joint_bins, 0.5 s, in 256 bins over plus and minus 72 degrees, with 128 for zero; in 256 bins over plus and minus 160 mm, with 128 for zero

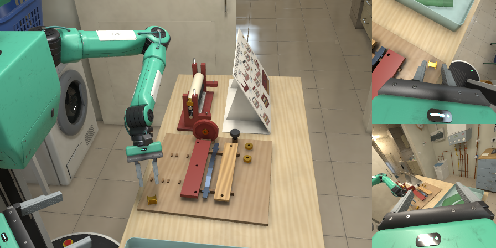R joints -5 47 51 125 -68 75 -20, 430 -428 445, 69 71 -16, 70 -70 -11, 110. L joints 74 39 -104 125 -128 47 24, 432 15 98, 16 -52 -84, -95 -30 0, 38. Torso joints 708. Base. Camera 737 -846 984, -15 79 -60, 99 14 -7

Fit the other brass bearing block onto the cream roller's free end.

128 128 128 128 128 128 128 255 119 126 124 120 118 121 128 88 128 128 128 128
